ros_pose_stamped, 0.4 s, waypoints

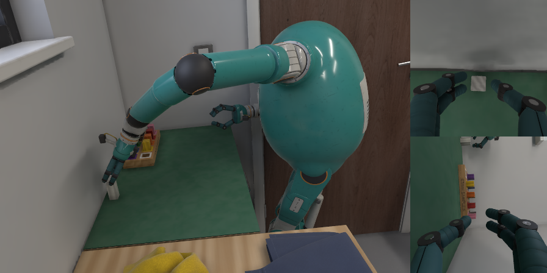R 367 -28 890, 75 66 2, -2 -1 100, 23, tips 0 -20 146, 12 19 147, -12 20 147. L 519 499 887, 50 22 -84, 40 -91 1, 38, tips 0 28 146, 12 -26 146, -12 -27 147. Base. Camera -184 1209 1415, 40 -82 -41, -91 -40 -10
right_pose: {position: {x: 0.3672, y: -0.0283, z: 0.8897}, orientation: {x: 0.287, y: 0.639, z: 0.650, w: 0.295}}
right_gripper: {position: 0.0228}
right_thumb: {thumb_x: 0.0000, thumb_y: -0.0205, thumb_z: 0.1455}
right_index: {index_x: 0.0115, index_y: 0.0193, index_z: 0.1467}
right_middle: {middle_x: -0.0115, middle_y: 0.0195, middle_z: 0.1470}
left_pose: {position: {x: 0.5190, y: 0.4991, z: 0.8866}, orientation: {x: -0.938, y: -0.198, z: -0.280, w: 0.056}}
left_gripper: {position: 0.0379}
left_thumb: {thumb_x: 0.0000, thumb_y: 0.0283, thumb_z: 0.1455}
left_index: {index_x: 0.0115, index_y: -0.0264, index_z: 0.1464}
left_middle: {middle_x: -0.0115, middle_y: -0.0269, middle_z: 0.1467}
base: {forward: 0.0000, left: 0.0000, turn_left: 0.000}

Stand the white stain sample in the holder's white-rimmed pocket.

right_pose: {position: {x: 0.3674, y: -0.0285, z: 0.8895}, orientation: {x: 0.288, y: 0.639, z: 0.650, w: 0.295}}
right_gripper: {position: 0.0229}
right_thumb: {thumb_x: 0.0000, thumb_y: -0.0210, thumb_z: 0.1461}
right_index: {index_x: 0.0115, index_y: 0.0197, index_z: 0.1468}
right_middle: {middle_x: -0.0115, middle_y: 0.0198, middle_z: 0.1470}
left_pose: {position: {x: 0.5192, y: 0.4991, z: 0.8567}, orientation: {x: -0.937, y: -0.199, z: -0.280, w: 0.057}}
left_gripper: {position: 0.0376}
left_thumb: {thumb_x: 0.0000, thumb_y: 0.0280, thumb_z: 0.1456}
left_index: {index_x: 0.0115, index_y: -0.0273, index_z: 0.1464}
left_middle: {middle_x: -0.0115, middle_y: -0.0270, middle_z: 0.1466}
base: {forward: -0.0003, left: 0.0001, turn_left: 0.000}
